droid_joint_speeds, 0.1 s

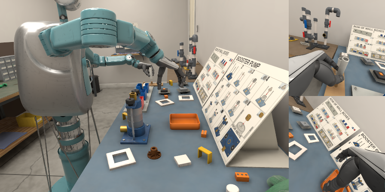R joints 111 61 -110 120 55 -62 69, 517 -262 153, 0 0 -100, 100 0 0, 85, tips 15 -3 124, 21 97 125, 4 96 125. L joints 29 54 -22 85 96 -40 16, 574 324 83, 14 -76 -63, -99 -17 -2, 6, tips 15 -31 124, 16 -60 126, 6 -44 67. Torso joints 276. Base. Camera 241 -1037 382, 19 93 -31, 97 -22 -7

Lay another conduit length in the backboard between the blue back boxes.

[0.00, 0.00, 0.00, 0.00, 0.00, 0.00, 0.00, 0.11, 0.000, 0.000, 0.000, 0.000, 0.000, 0.000, 0.000, 0.000, 0.000, 0.37, 0.39, -0.33, 0.75, -1.00, -0.19, 1.07, 1.00, 0.000, 0.000, 0.000, 0.000, 0.000, 0.000, 0.000, -0.001, -0.013, 0.000, 0.000, 0.000, 0.00]
